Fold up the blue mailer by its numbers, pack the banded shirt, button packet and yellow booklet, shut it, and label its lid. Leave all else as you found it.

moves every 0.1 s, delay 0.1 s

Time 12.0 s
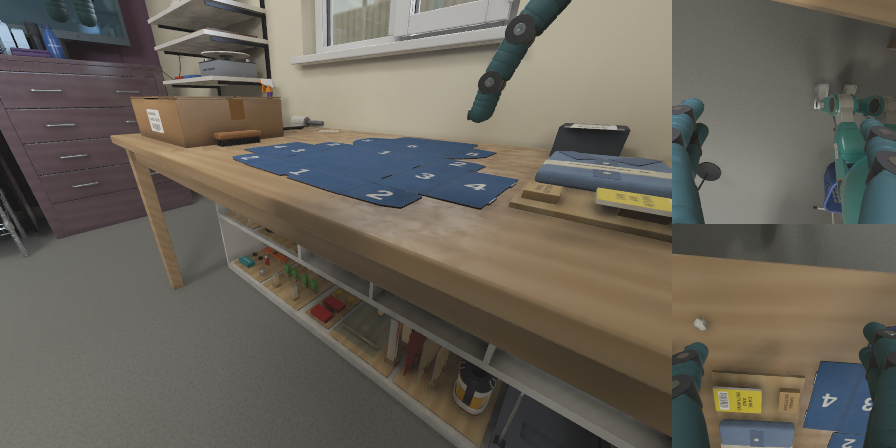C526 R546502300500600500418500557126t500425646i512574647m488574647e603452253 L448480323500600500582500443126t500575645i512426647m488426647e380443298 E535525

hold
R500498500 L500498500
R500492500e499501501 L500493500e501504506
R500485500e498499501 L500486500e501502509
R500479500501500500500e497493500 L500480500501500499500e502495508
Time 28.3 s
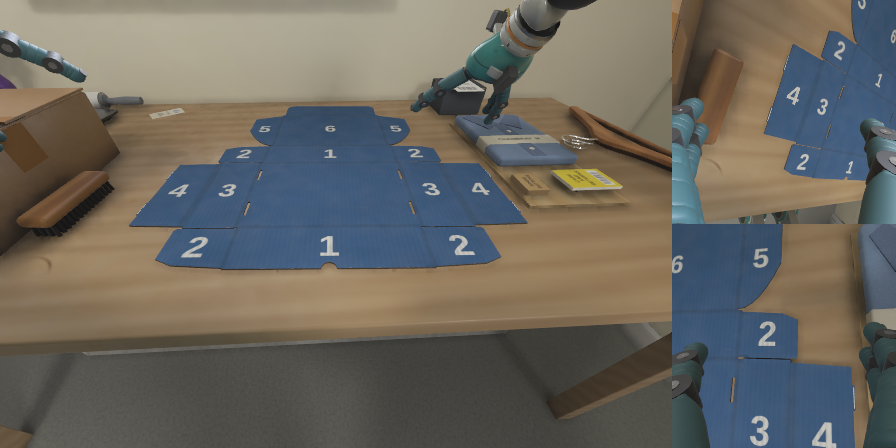C542 R555544378484581557599513509126t500425646i512574647m488574647e595482279 L402533343533585540585454527126t500575645i512426647m488426647e372487248 E500542

L537527537506505507500e525505535
L537520535507506508500e526501533
L536515532507507509500e527498531
L534512529507507510500e526496529
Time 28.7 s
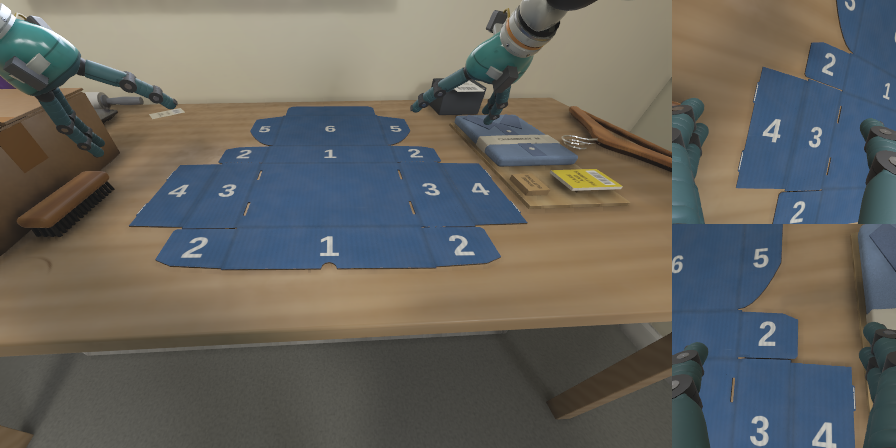C542 R556544378484581557599513509126t500425646i512574647m488574647e595482279 L418544359528585545591462515126t500575645i512426647m488426647e384488263 E500542

L532507527507507510500e525494526
L528504524507507509500e524493523
L524500522507507509500e521491519
L521498518506506508500e519492516
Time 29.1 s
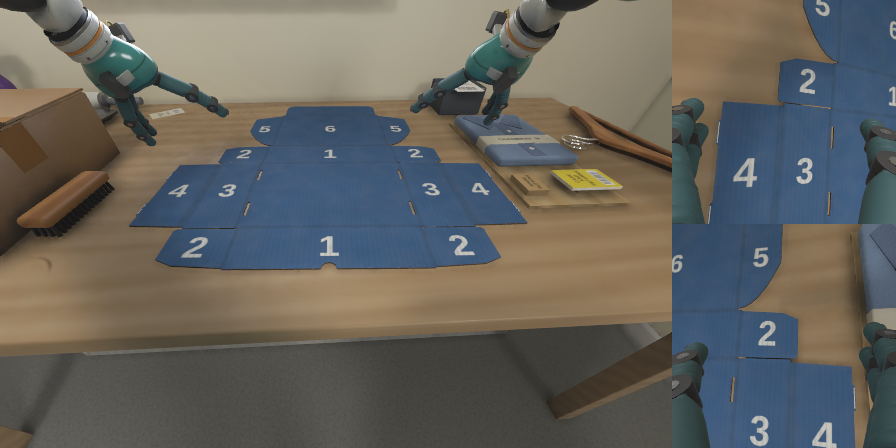C542 R555544378484581557599513509126t500425646i512574647m488574647e595482279 L431546371521584551597475502126t500575645i512426647m488426647e394485273 E500542

L518498515505505507500e516494513
L514496513505504505500e513493510
L510498509504503504500e510495507
L506497506503502503500e506497504
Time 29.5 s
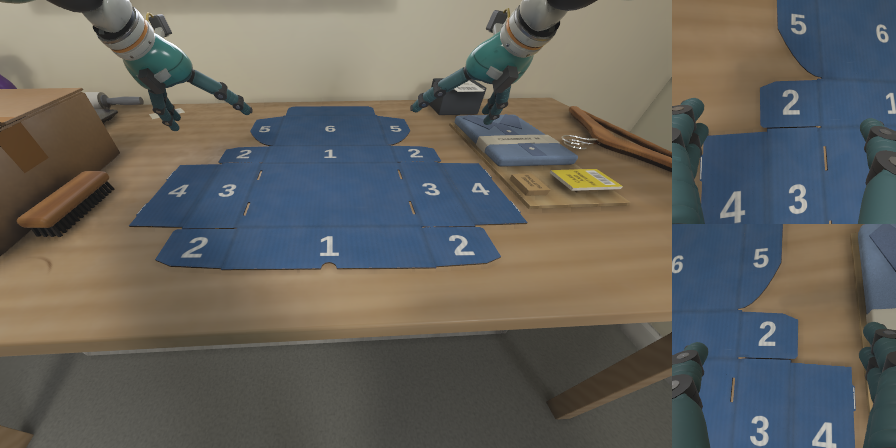C542 R555545378484581557599513509126t500425646i512574647m488574647e595482279 L438545377517582556599485493126t500575645i512426647m488426647e400482278 E500542

L503499503
L501500501
hold
hold
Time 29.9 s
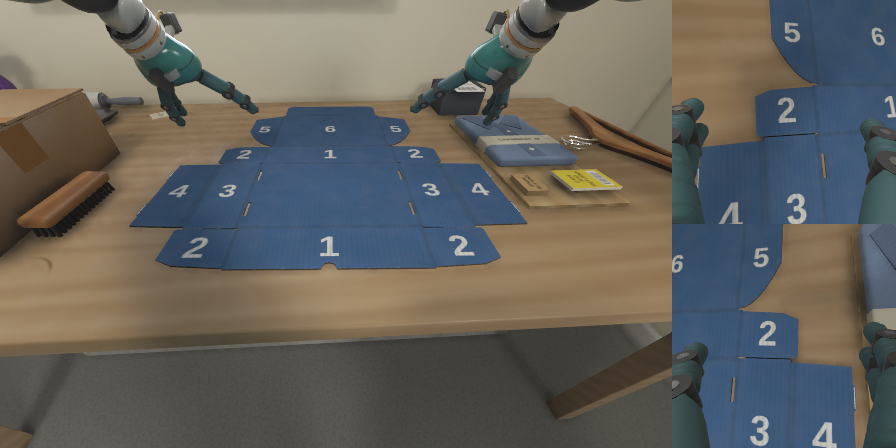C542 R555545378484581557599513509126t500425646i512574647m488574647e595482279 L439545378516581557599487491126t500575645i512426647m488426647e401482279 E500542

R500503501t500507500i500493500m500493500 L500504500t500492500i500508500m500508500
R500507502t500512500i500488500m500488500 L500508501t500488500i500512500m500512500
R500514502t500511500i500489500m500489500 L500514502t500489500i500511500m500511500
R500517503t500509499i500490499m500490499 L500517503t500491500i500511500m500511500
R500520503t500507500i500489500m500489500 L500519503t500493500i500511500m500511500
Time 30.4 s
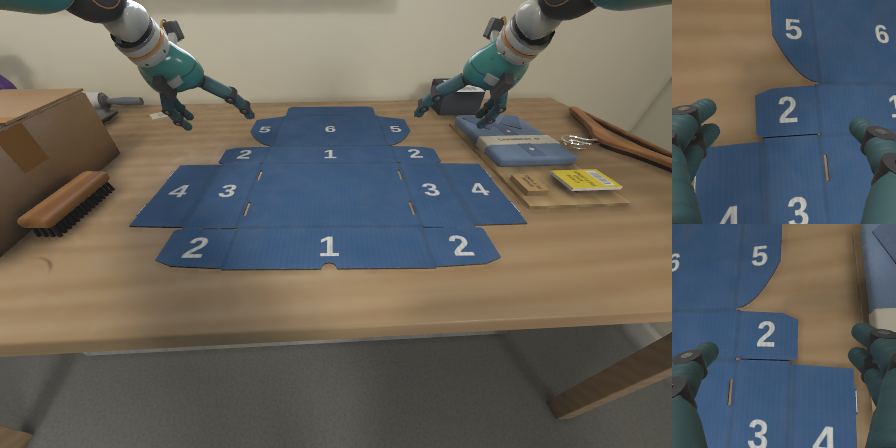C542 R556549379484581556599513509107t500437646i512561647m488561647e593485280 L439549379516581557599487491107t500563646i512438647m488438647e404485279 E500542

R500519503t500506500i500489500m500489500 L500519503t500494500i500511500m500511500
R500519503t500506500i500488500m500488500 L500520503t500494500i500511500m500511500
R500518503t500507500i500489500m500489500 L501519503t500494500i500511500m500511500
R500515502t500507500i500489500m500489500 L500514502t500493500i500511500m500511500
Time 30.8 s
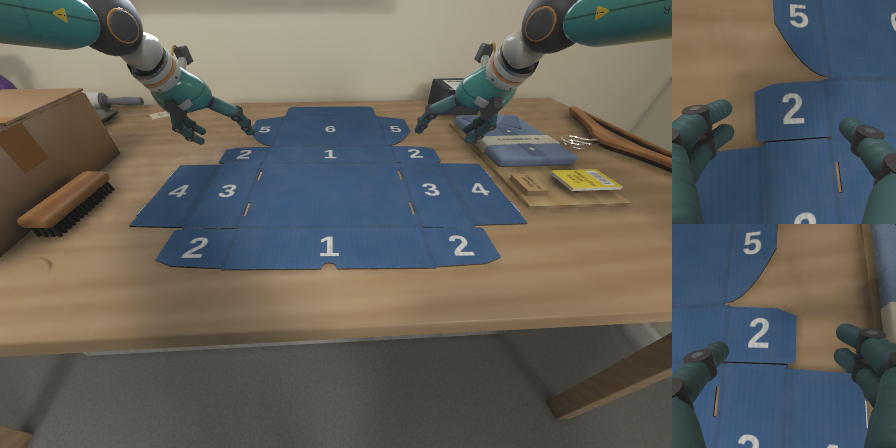C542 R556557380484581556599513509085t500445646i512548647m488548647e588489280 L439557380516581557599487491086t500555646i512452647m488452647e408490280 E500542

R500510501t500508500i500489500m500489500 L500509501t500492500i500511500m500511500
Rt500509500i500495500m500495500 L500505501t500491500i500505500m500505500
R500501500t500509500i500496500m500496500 L500502500t500491500i500505500m500505500
Rt500509500 Lt500491500
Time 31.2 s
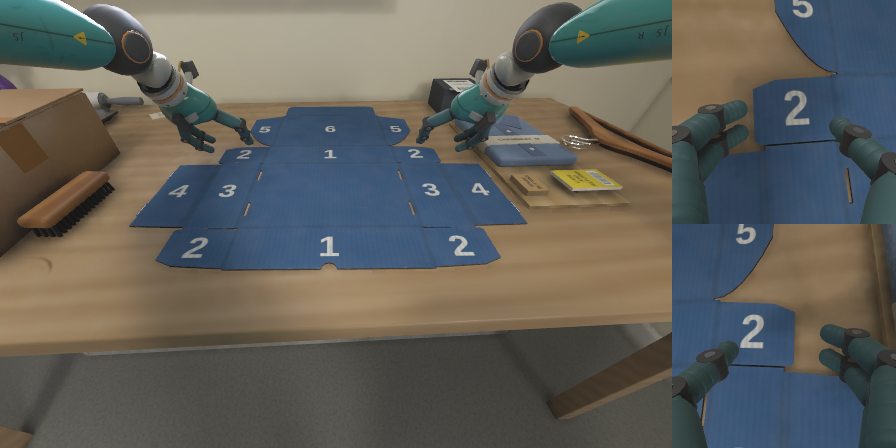C542 R555561381484581556599513509065t500455646i512537647m488538647e587490280 L439561381516581557599487491066t500545646i512462647m488462647e410491280 E500542

Rt500501500i500496500m500496500 Lt500502500
Rt500510498i500489498m500489498 Lt500494499i500508499m500508499
R500501500t500503499i500498499m500498499 L499501500t500498499i500502499m500502499
R499504501t500503500i500502500m500502500 L498504500t500488498i500506499m500506499
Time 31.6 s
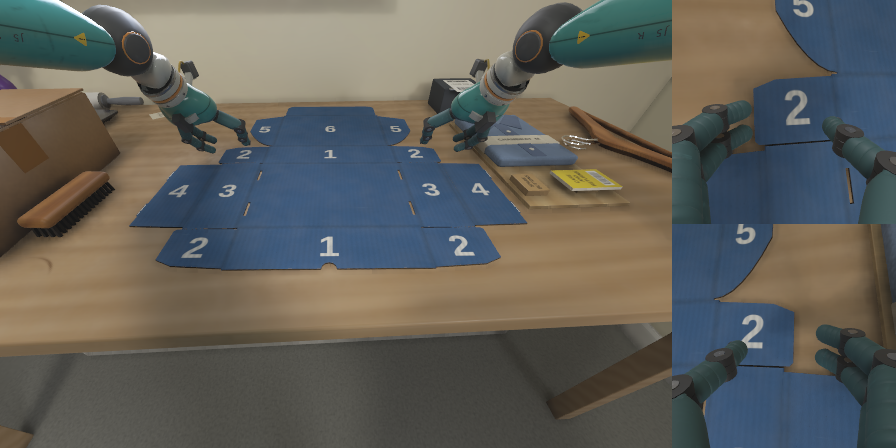C542 R556561381484581557599513509050t500464645i512531646m488531646e587490280 L439561381516581557599487491054t500540646i512468647m488468647e410491280 E500542

R497509501i500505501m500505501 L495508500t500498500i500496500m500496500
R495514500 L492513500
R496514494 L491513494
R498509482 L495508481
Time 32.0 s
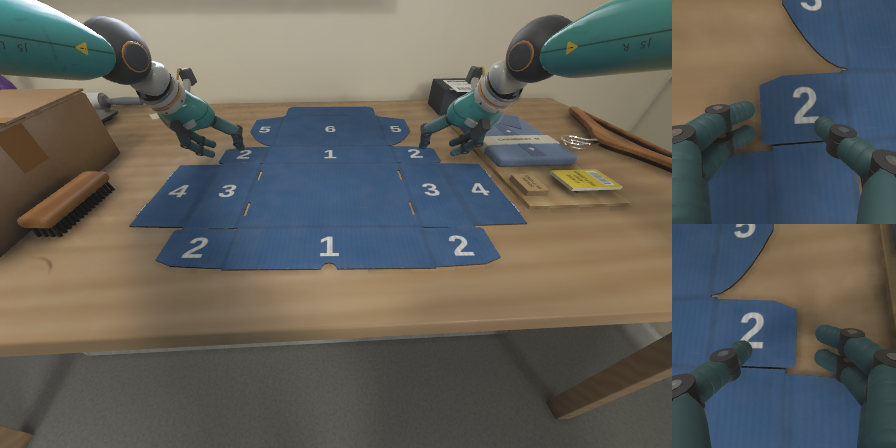C542 R554565381484581556599513509053t500464645i512535647m488535647e584493280 L437565380516581557599487491052t500536645i512466646m488466646e410493279 E500542

R501504469 L497504468
R502505459m500501500 L500504457m500498501
R502505455 L500503452499499500500
R502505453499500500500m500503501 L500503451m500497501
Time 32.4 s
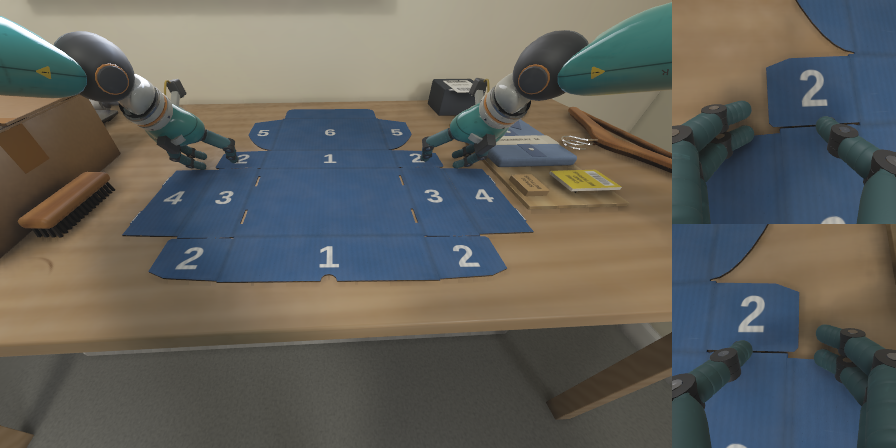C542 R554566368484580557599513509053t500464646i512535647m488533646e600492273 L436566366515581557599488491053t500536645i512465646m488466646e394492270 E500542

R502505452 L501503452
R503505452m500504501 L501503451
R503505452499499501500m500504501 L500503451499499499500m500496501
R502505452m500505501 L500503451
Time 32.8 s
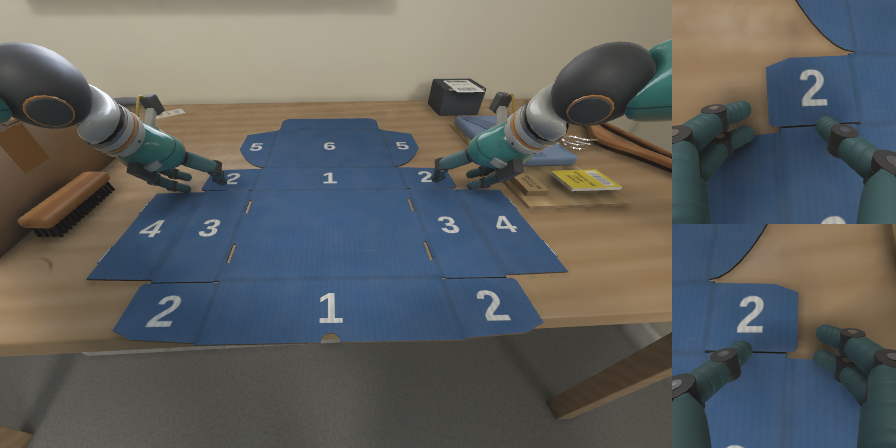C542 R554566348484580558599512510052t500464646i512535647m488533646e613493262 L437566346515581557599488491053t500536645i512465646m488467646e382492259 E500542

R503505454 L500503453m500495501
R503505459m500506501 L500503458499499499500
R503505467 L500503466
R502505477m500507502 L500503478m500494501
